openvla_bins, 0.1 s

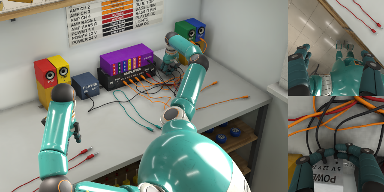R 140 -126 2353, -1 69 73, -85 39 -37, 3, tips 0 -12 130, 12 7 131, -12 10 131. L -248 190 1451, -1 83 56, 28 -53 80, 126, tips 0 75 145, 12 -74 147, -12 -74 147. Base. Camera 1231, 2 -83 -56

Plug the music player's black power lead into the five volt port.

128 127 128 127 128 127 0 128 128 128 128 128 128 128 128 128 128 128 128 128 128 128 255 128 128 128 128 128 128 128 128 128 128 128 128
